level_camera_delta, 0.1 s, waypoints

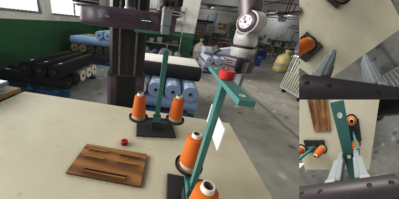R 56 19 632, 0 100 -1, -4 1 100, 22. L 302 190 546, -1 100 0, 86 1 51, 60. Base. Camera 460, 4 42 91, 99 -10 0

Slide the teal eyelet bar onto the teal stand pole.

R517518525501499500479 L500501500 B500500500
